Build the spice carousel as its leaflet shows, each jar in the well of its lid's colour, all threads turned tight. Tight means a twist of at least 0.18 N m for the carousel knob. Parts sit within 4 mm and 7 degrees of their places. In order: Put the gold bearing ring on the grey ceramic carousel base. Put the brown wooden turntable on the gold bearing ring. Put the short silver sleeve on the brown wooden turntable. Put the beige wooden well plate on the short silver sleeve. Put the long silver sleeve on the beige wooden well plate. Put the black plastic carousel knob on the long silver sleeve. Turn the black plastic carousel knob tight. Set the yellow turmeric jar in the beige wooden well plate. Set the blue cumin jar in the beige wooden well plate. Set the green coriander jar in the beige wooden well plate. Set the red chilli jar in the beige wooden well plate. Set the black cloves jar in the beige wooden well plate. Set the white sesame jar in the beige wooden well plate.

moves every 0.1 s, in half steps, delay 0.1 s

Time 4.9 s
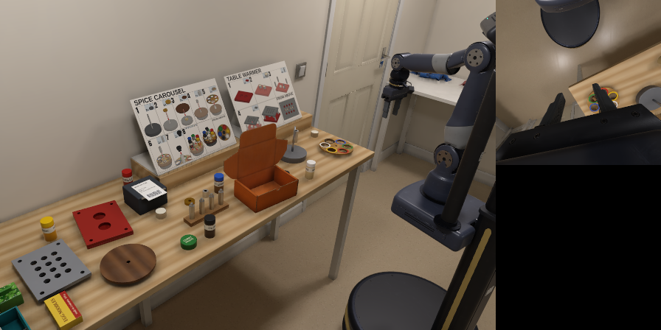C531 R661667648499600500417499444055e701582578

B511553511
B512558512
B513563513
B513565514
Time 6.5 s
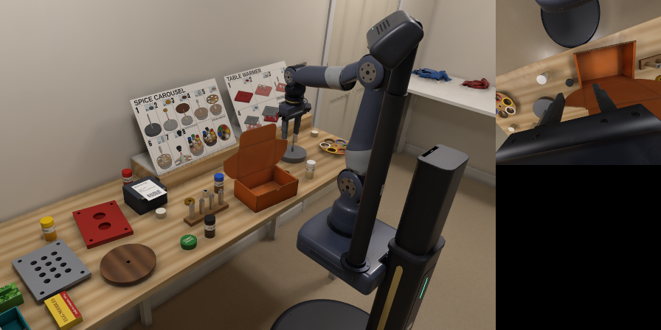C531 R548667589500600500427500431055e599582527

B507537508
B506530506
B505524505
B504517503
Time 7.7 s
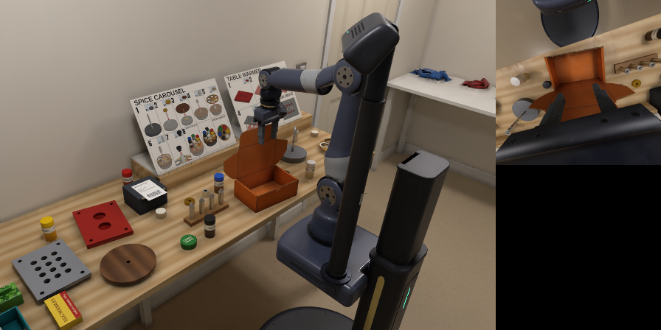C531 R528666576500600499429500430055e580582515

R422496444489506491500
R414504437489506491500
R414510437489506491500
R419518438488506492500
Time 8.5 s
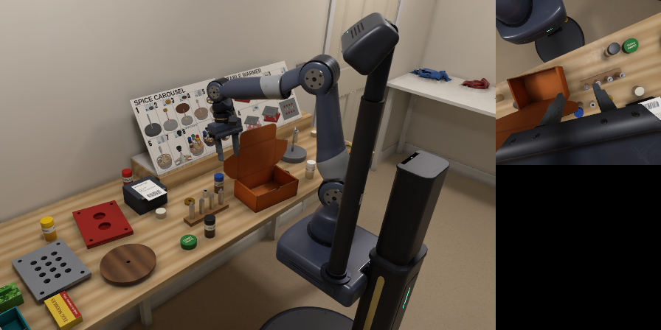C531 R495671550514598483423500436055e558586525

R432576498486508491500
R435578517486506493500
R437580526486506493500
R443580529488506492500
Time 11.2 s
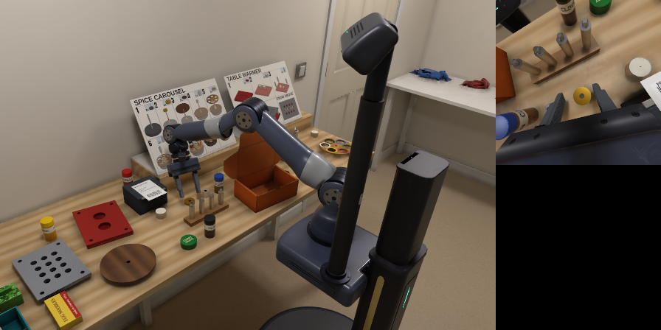C531 R460717558527587458415500447055e512630549

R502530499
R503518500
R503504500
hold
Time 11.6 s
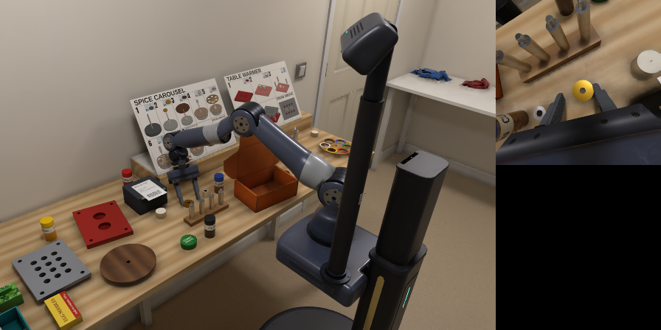C531 R459724558527587458415500447056e510633550

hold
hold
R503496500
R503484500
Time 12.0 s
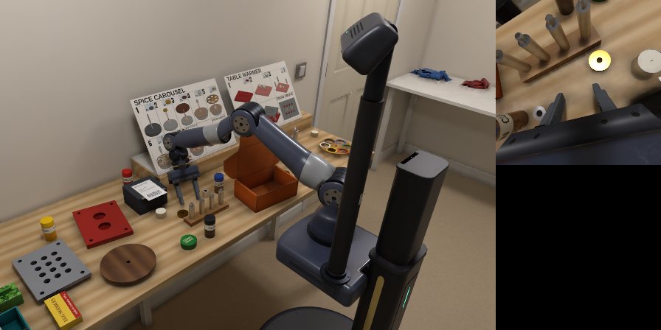C531 R459724558527587458415500447055e510633550

R503470500
R503464500
R503468500
R502480499
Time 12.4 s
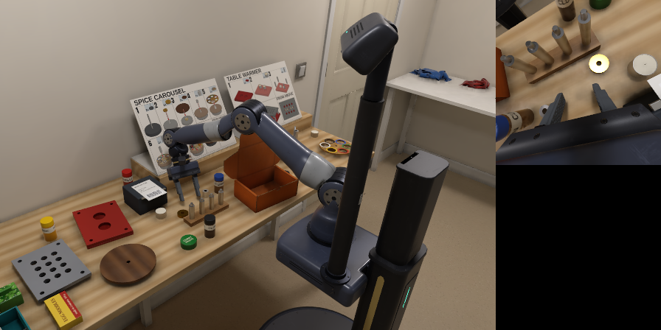C531 R459719558527587458415500447055e511631549

hold
hold
hold
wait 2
R503498500
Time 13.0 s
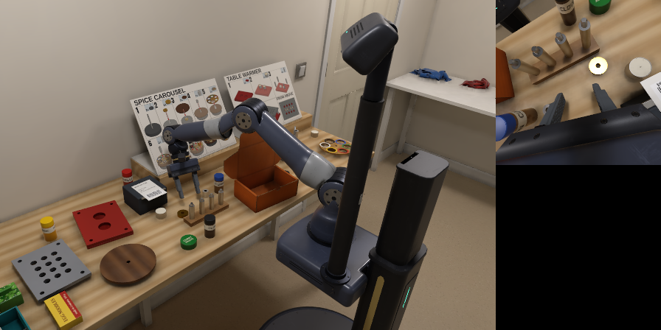C531 R459717558527587458415500447055e512630549

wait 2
R503498500500510500500
R500498500498520501500
R500498500498522501500
R501498502500520500500
R503498500500512500500
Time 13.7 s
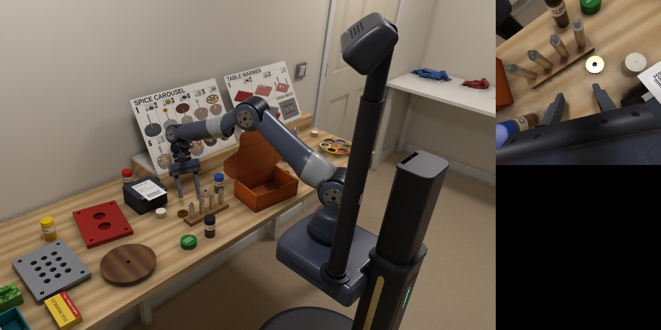C531 R459717558521586454410499457055e513628550

hold
hold
hold
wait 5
R501492486510490505500
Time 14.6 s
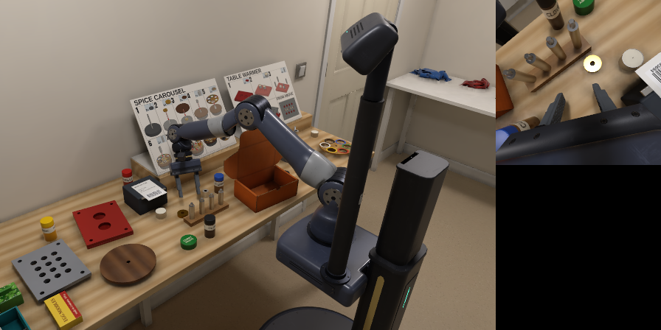C531 R459717558519586453408500461055e514627550

R495486470522480510500
R490482453531470518500
R490484445534466521500
R488490444534464524500
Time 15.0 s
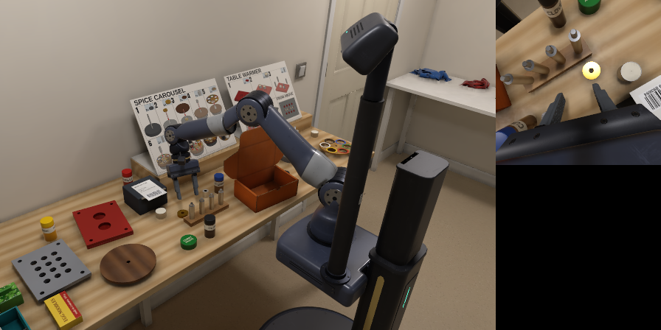C531 R458715554518592465412499452055e516619541

R488504450531466523500
R491516465526472520500
R495522486516482515500
R499516496508490509500
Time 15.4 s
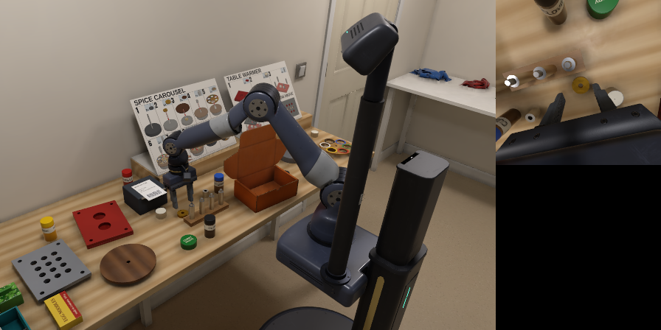C531 R455715542507599492428500431055e519610528

hold
R502498499
hold
hold
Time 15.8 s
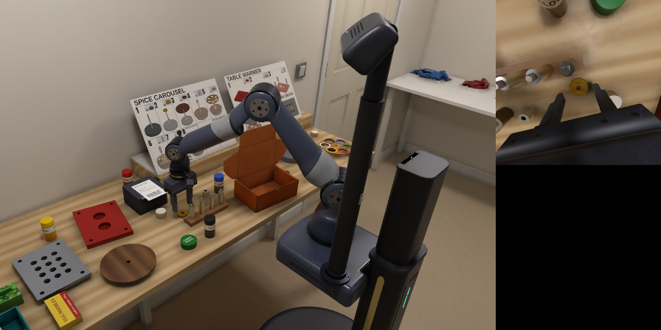C531 R454718541502600498432500426055e520609527

hold
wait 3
R504514502
R504530502
R504536502499500498500
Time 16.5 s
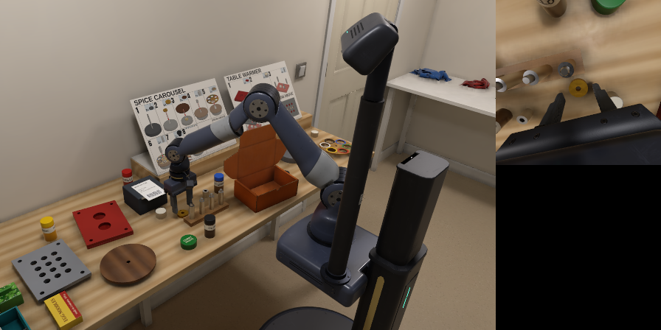C531 R454719541502600498432500427055e519610527

R503528500
R501516502
hold
R503498500
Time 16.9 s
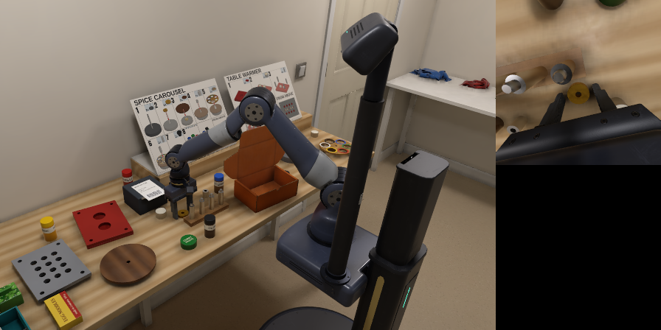C531 R454726541503600497432500427055e516613528

hold
hold
R503498500500500500471
hold
hold
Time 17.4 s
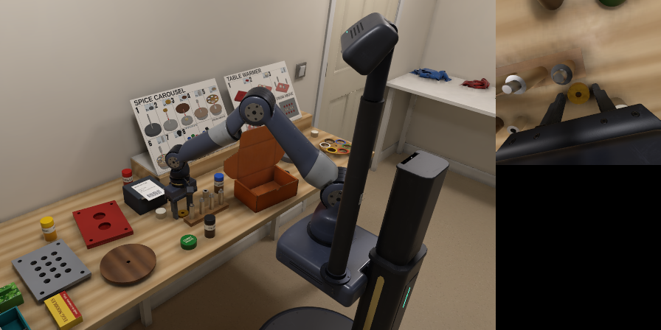C531 R454726541503600497432500427054e516613528

hold
hold
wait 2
R507492508501502502500
R512486516501508502500
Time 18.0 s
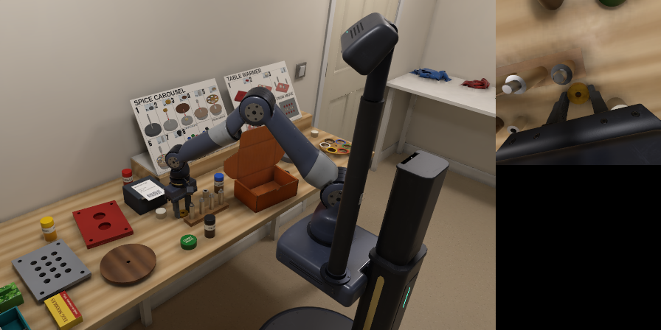C531 R455725541503600498432500427039e516613528

R522488531498516501500
R531494545500524500500
R533496550500526500500
R529498546500524500500
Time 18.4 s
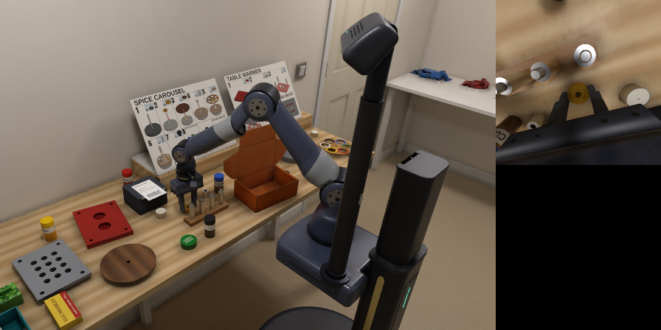C531 R459724549502600497422500437039e519611531

R523506533500518500500
R513510518500510500500
R507506508
hold
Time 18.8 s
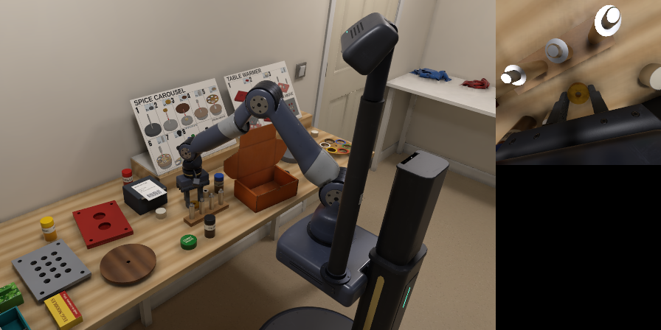C531 R463725555502600497416500446039e521610535

R503498500
hold
R503498500500500500513
hold
hold
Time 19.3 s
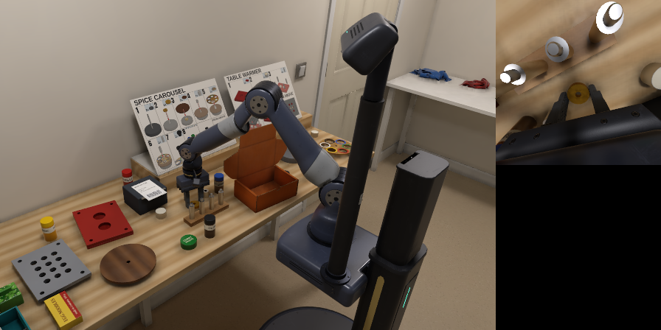C531 R463725555502600497416500446046e521611536

hold
hold
R503498497495500497500
R503496497488500492500
R503496497480500489500
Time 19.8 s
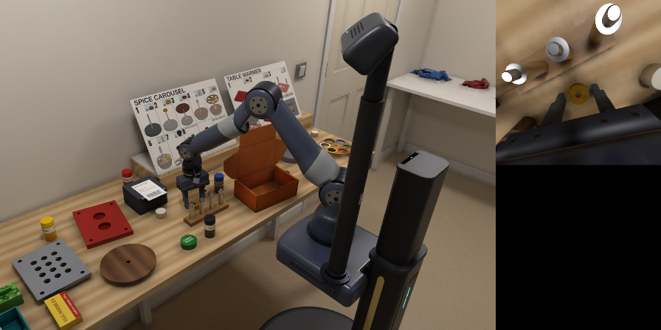C531 R463725555504600494416500446052e521611536

R506494498474500485500
R506496498473500484500
R505496496474502483500
R505496496474502483500
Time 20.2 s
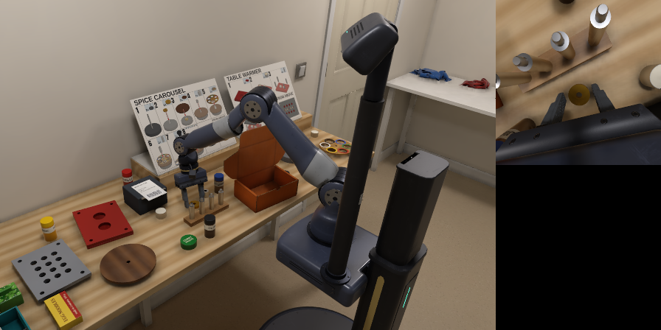C531 R464725554514597478416500446052e517617541

R505498496476500484500
R506498498480500489500
R503498497485500492500
R504498499490500495500
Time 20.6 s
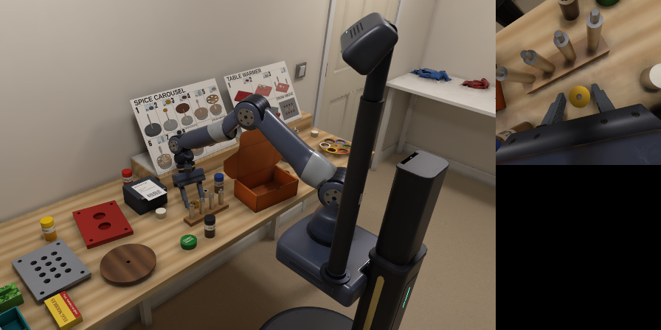C531 R464724554525588460415500447052e513625546

hold
hold
hold
hold
R502498499500500500475
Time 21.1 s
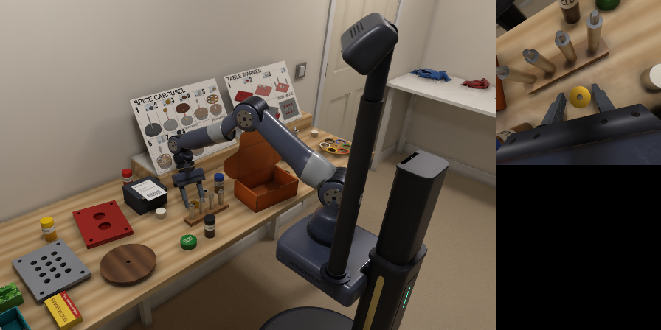C531 R464724554527586457415500447052e513628547

hold
hold
hold
hold
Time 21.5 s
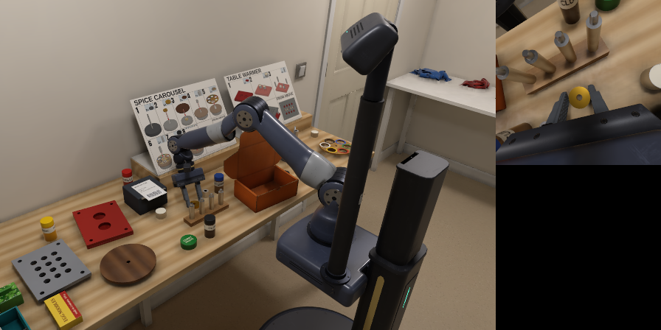C531 R464724553527586457415500447039e512628547

hold
R503482503501498502500
R504456505501496502500
R515430511500490500500
R528414526499484498500
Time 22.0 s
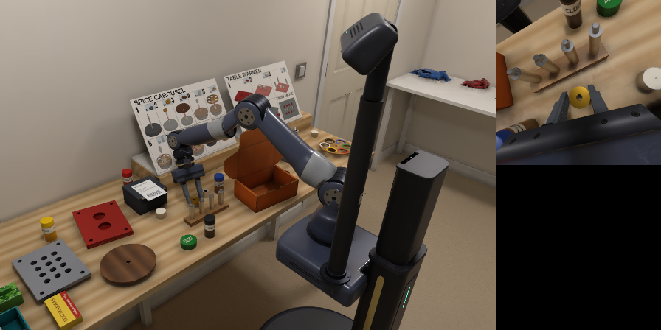C531 R465718554527587459417500444039e514625547

R542412543500480500500
R555424553500478500500
R562438562499478498500
R566446570500480497500
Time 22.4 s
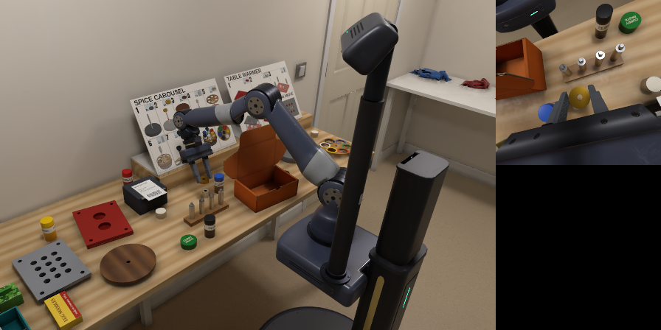C531 R474701564533587463426499432039e521616547

R573452574502480499500
R574462573500478500500
R574466576500478500500
R576470577500478500500
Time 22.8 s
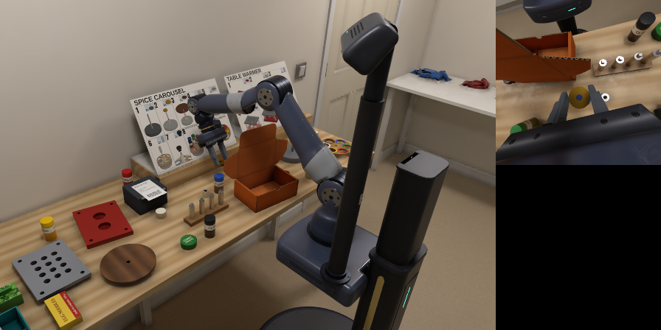C531 R489691581539587469438499422039e529611551

R577474579502478499500
R576478577502478499500
R575480580500478500500
R574482579500478500500
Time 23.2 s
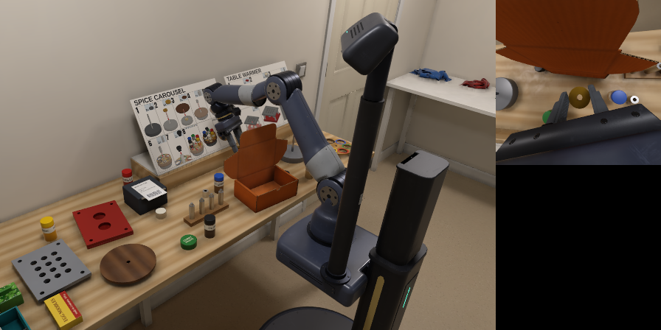C531 R506686598543587476452500412039e537608556

R577484579502478499500
R577484579502478499500
R574486579500480500500
R575488580500478500500
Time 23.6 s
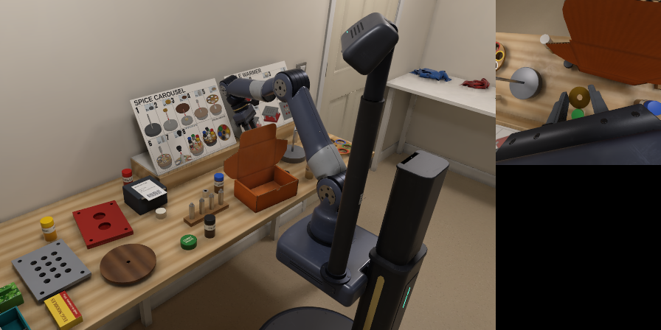C531 R520683614546587482465500406039e544608561

R575490580502478499500
R574492579502478499500
R573494577500480500500
R575494580501478502500
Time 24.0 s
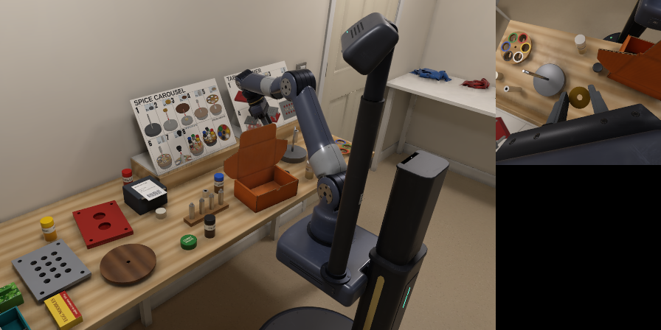C531 R538681634549587491482500402039e550609568

R574494579501478502500
R574496579502480499500
R567498571502482499500
R554498556500484500500
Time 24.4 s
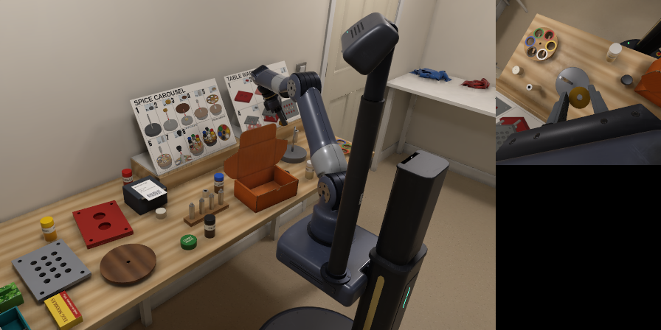C531 R554680652550587499498500400039e556613575

R533496535500488500500
R515498514
R503498500503500500500
hold
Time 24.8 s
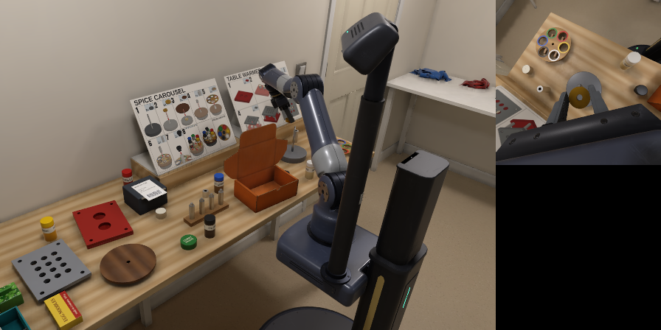C531 R560680659549587502505500400039e560616579

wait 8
R500498497
hold
R500498497
hold
hold
R517504498
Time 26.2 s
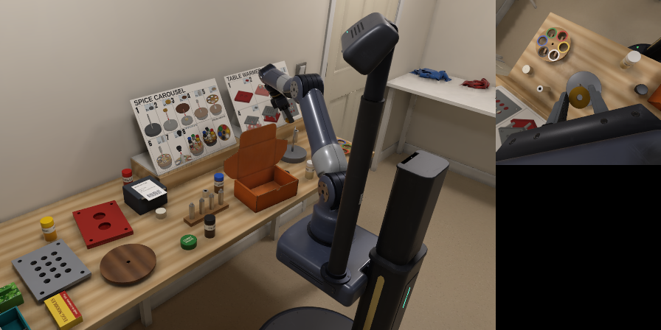C531 R560680658549587502504500400039e560616579

R533510498
R533512498
R524514497
R514514498
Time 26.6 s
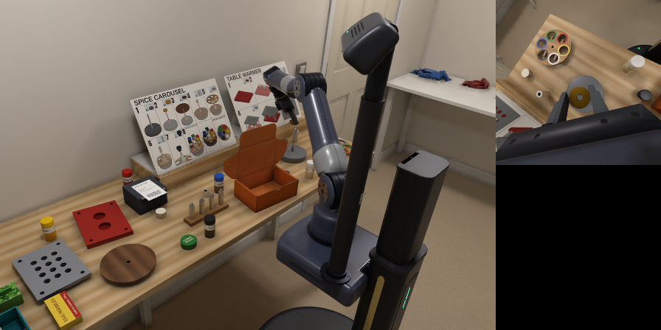C531 R565683658549587502504500400039e562614578

R506514498
R502516499
R500518497
R500520497
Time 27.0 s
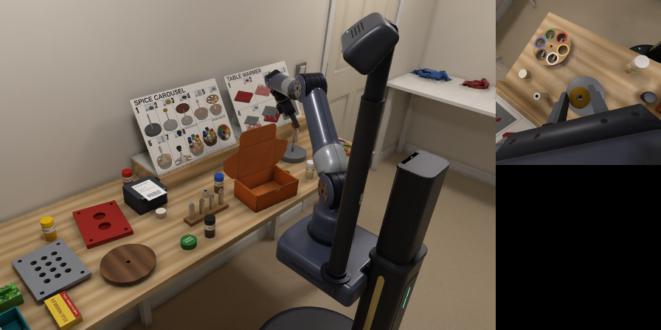C531 R567686658549587502504500400039e563615579

R502524499
R502544499
R500564497
R499574498
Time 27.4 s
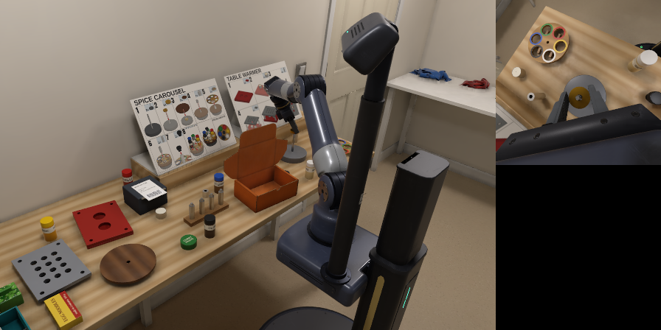C531 R567695658549587502504500400039e562617580

R499572498
R500572497
R500568497
R500550497
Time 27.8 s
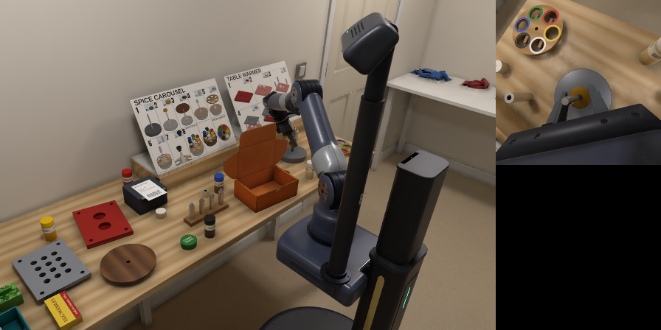C531 R567709659550587502504500400039e561623585

R499524498
R499506498
hold
R500498497
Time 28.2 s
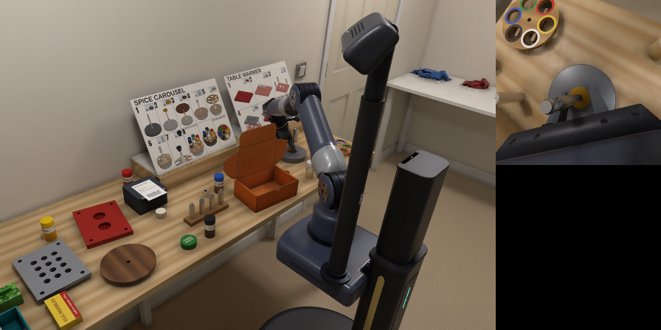C531 R567717659550587502504500400039e560626587

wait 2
R500498497500500500540
R500498497500500500540
R499498498500500500540
R500498500500500500540
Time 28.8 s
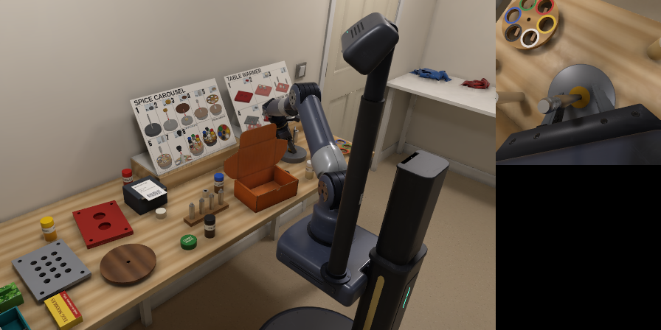C531 R566717658550587502504500400056e560626586

R502498499500500500540
R503498497500500500540
hold
hold
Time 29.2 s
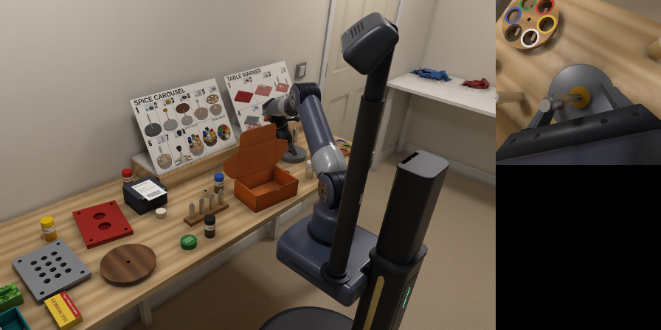C531 R566717659550587502504500400092e560626587

hold
hold
hold
R499498498
R496494498
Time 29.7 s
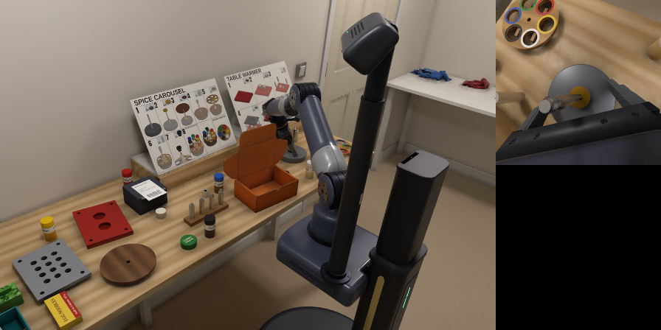C531 R566717659550587502504500400109e560626587

R486474499501500502500
R473452500502500506500
R454438503508504515500
R439434506514510525500
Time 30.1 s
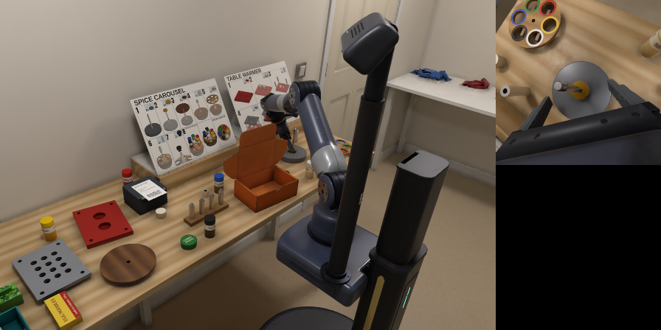C531 R562710659547588503504502400109e559624585

R428430502516510531500
R421430492512506532500
R416434477508504530500
R413438467507504529500
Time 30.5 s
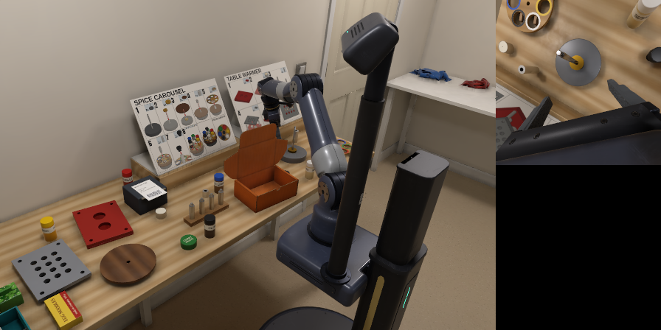C531 R545695658526596510496512401109e559615578

R412448457505502527500
R411454447501498526500
R415460439497498524500
R415464433496498522500
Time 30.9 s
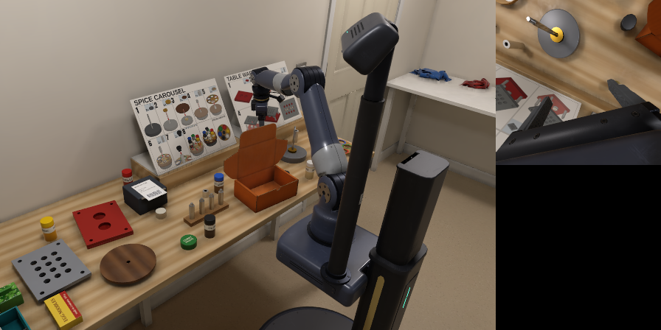C531 R528685650509599513493513401109e557606568

R418470431494496521500
R420474427493496522500
R420478421492496521500
R423480421490494519500
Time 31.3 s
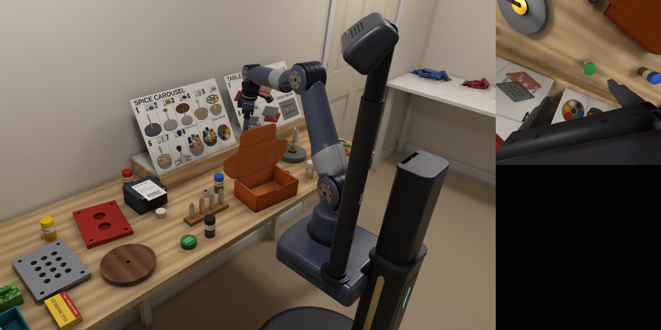C531 R507678632491599508494507400109e556600559

R425484417489494518500
R428486414488494516500
R432488413486494515500
R434490412485496516500
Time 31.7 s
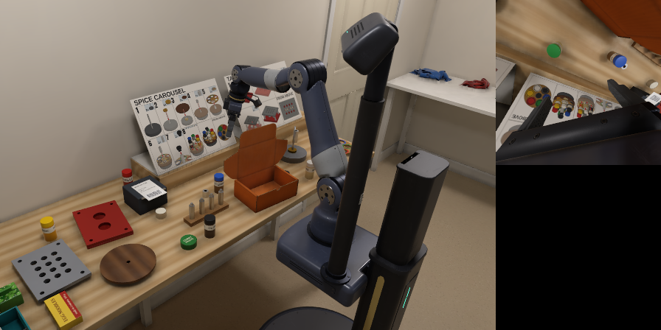C531 R490675613478598499498498400109e554596551

R434492409483496514500
R437492406485494513500
R438494405484494512500
R441496402482494513500
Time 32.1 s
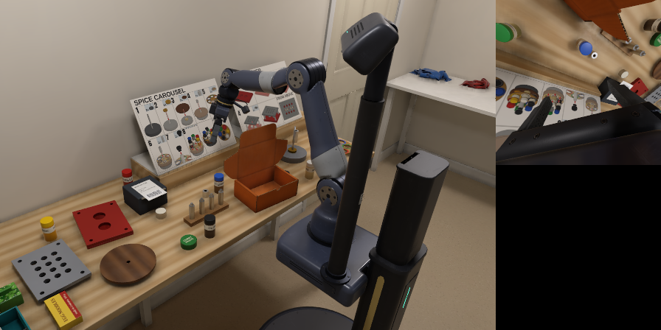C531 R476673593469594487502487401109e552594545

R443498401481494511500
R447498403481494509500
R450500403480494507500
R452502399478496508500
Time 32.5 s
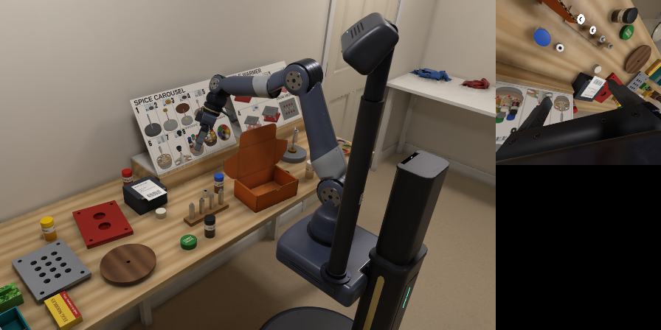C531 R463673571464589472508473404109e549593540

R453506398477496507500
R457506399478496506500
R457508396477496504500
R462512398476498503500
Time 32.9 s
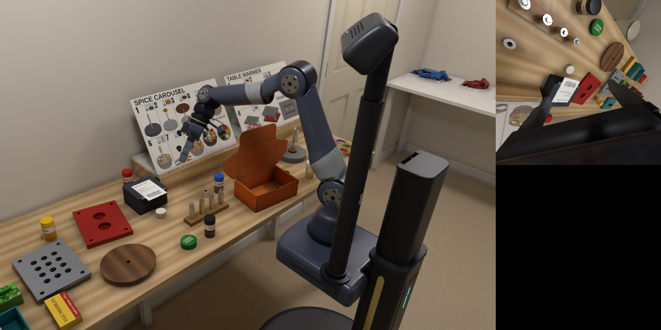C531 R453674548461581457512458410109e544594536

R463516400475498498500
R463518397473498497500
R466524400473500497500
R468530400472504495500
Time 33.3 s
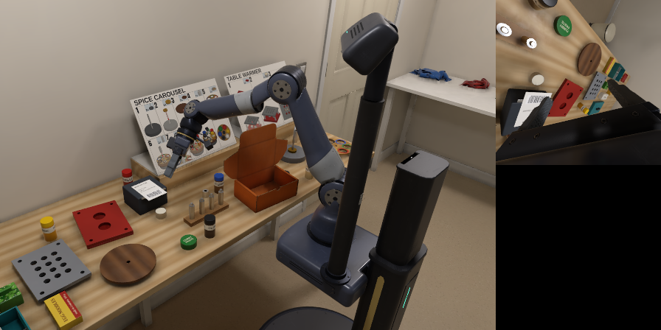C531 R444678525463572441512441420109e537597532

R470536404469506492500
R469544410470506489500
R471554419470510487500
R475558432470512484500
